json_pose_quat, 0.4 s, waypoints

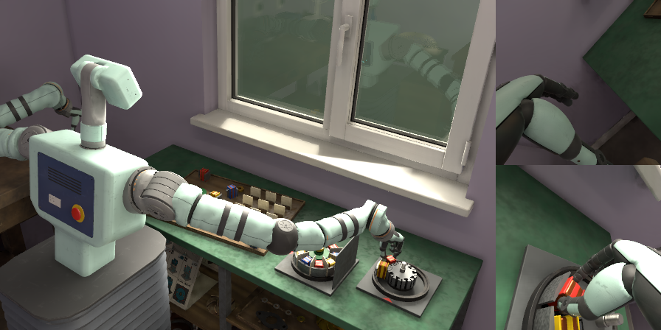R 538 -686 820, -3 -4 -100, 86 -51 -1, 12, tips 13 22 105, 13 57 106, 5 38 52. L 357 457 970, 0 0 -100, -100 0 0, 81, tips 13 10 103, 18 -89 104, 3 -90 105. Base. Camera -666 -1014 1782, 71 50 -49, 58 -81 1
{"right": {"position": [0.538, -0.686, 0.820], "rotation": [0.009, 0.869, 0.495, -0.022], "gripper": 0.012, "thumb": [0.013, 0.022, 0.105], "index": [0.013, 0.057, 0.106], "middle": [0.005, 0.038, 0.052]}, "left": {"position": [0.357, 0.457, 0.970], "rotation": [0.001, 0.707, -0.707, -0.002], "gripper": 0.081, "thumb": [0.013, 0.010, 0.103], "index": [0.018, -0.089, 0.104], "middle": [0.003, -0.090, 0.105]}, "base": [0.000, 0.000, 0.000]}

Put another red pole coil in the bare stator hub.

{"right": {"position": [0.539, -0.682, 0.862], "gripper": 0.015, "thumb": [0.013, 0.019, 0.105], "middle": [0.005, 0.037, 0.056]}}
